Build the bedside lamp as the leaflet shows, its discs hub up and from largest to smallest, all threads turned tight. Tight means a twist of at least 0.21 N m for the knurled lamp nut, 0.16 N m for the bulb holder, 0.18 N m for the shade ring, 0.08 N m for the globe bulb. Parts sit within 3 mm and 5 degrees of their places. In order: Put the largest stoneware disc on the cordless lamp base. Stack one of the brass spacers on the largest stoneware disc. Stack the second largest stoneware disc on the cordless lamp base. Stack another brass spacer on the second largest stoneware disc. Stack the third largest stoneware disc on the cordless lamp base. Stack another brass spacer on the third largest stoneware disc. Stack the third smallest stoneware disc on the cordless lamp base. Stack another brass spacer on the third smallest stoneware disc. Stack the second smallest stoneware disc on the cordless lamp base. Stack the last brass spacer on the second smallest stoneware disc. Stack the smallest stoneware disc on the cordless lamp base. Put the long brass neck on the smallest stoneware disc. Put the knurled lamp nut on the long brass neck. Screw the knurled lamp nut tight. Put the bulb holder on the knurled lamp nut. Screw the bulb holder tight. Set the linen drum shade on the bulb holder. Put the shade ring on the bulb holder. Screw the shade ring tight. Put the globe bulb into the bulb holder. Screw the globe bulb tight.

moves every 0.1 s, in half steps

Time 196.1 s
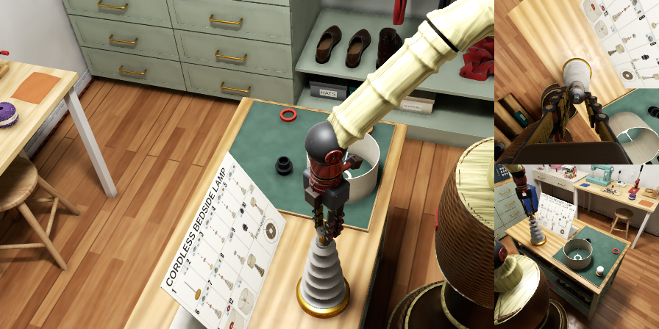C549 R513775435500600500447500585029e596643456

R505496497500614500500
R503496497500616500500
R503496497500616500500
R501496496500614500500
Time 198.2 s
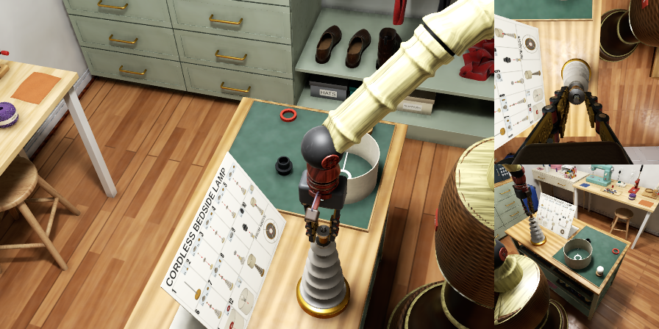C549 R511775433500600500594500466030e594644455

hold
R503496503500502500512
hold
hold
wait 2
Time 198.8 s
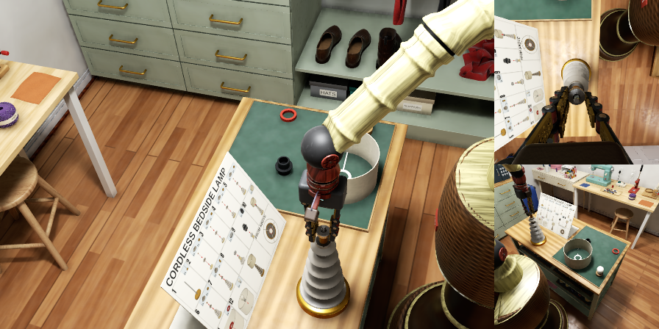C549 R511775433500600500594500466032e594644455

hold
hold
hold
R503496503
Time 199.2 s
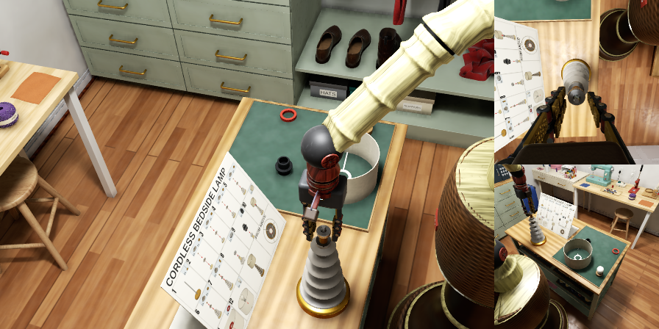C549 R511775433500600500594500465042e594644455

R508490517
R515484537
R518482571498490501500
R516488600498476501500
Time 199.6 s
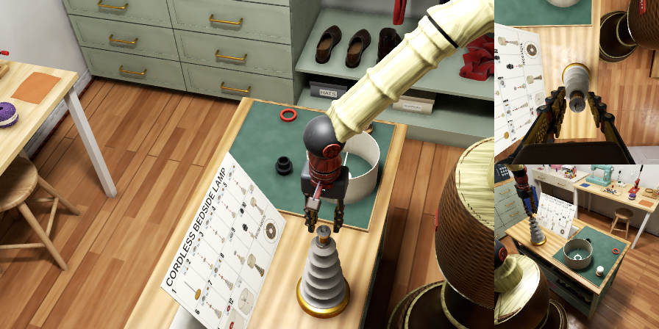C549 R513773440500600500595500467042e598642458

R501512616500454500500
R486538621502436501509
R473554621502424501500
R471556623502420501500
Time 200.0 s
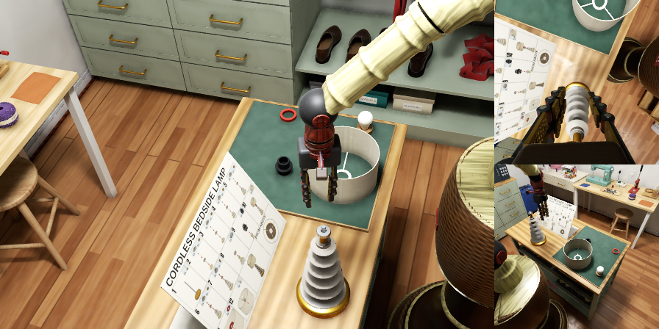C549 R511779464500600499600500508042e594644466

R475556624502420501500
R476554624501420502500
R476554624501420502500
R475554624501420502500
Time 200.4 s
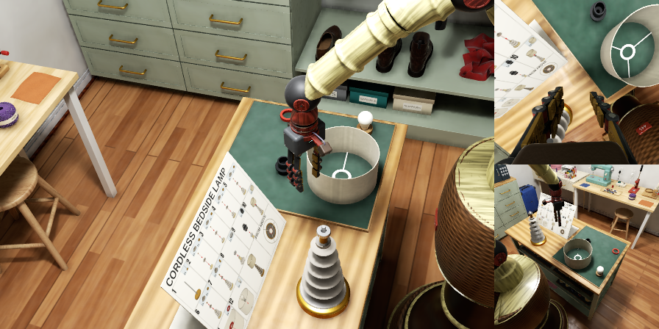C549 R506791490500600499580501560051e583651476

R473556623501420502500
R473556623501420502500
R473556623503420503500
R475556624503420503500
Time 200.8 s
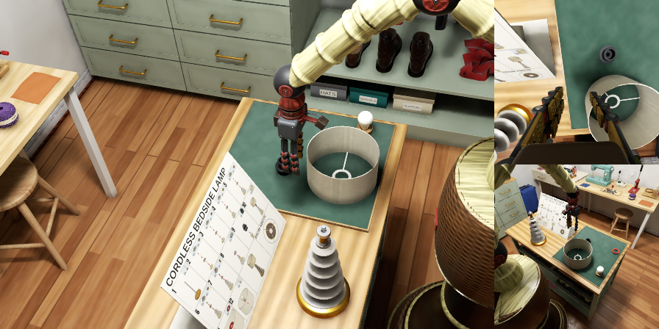C549 R500803515500600499535501594051e572661490

R475554622501420502500
R474554617501424502500
R478556598503438503500
R485556571504454501500
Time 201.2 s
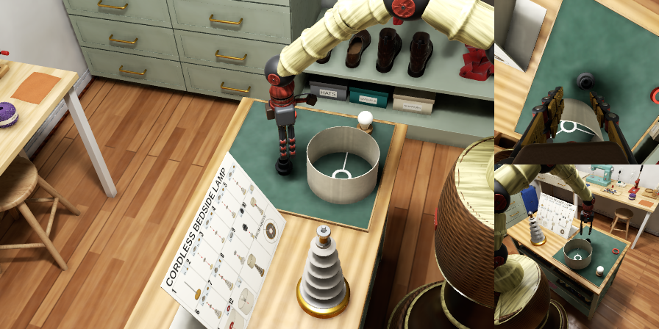C549 R495815538500600498484502599051e564673504

R492546537504474501500
R497532512501488502500
R501514498
R503504497502500501500
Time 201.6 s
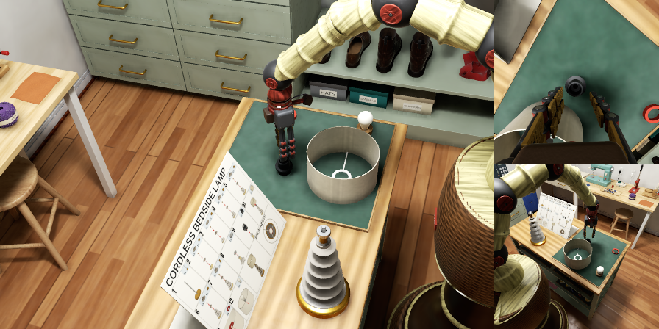C549 R494823543500600499472501596051e561679508

R501498498
hold
Re501514498
hold
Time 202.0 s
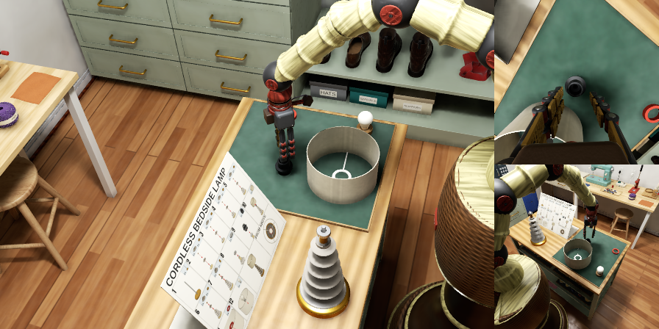C549 R494823543500600500472500596051e561679507

R501504498
R499520496
R497536495
R497546495
